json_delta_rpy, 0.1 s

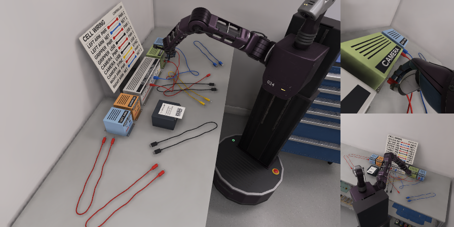R 216 -655 53, 9 -14 -99, -84 -54 0, 7, tips 13 29 104, 21 48 105, 5 48 105, -8 34 48, -18 34 44. Base. Camera 993 237 831, -45 -51 -73, -74 67 0

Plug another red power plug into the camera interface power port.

{"arm": {"position": {"x": 1.0, "y": -1.0, "z": 0.0}, "grip": 0.00}}
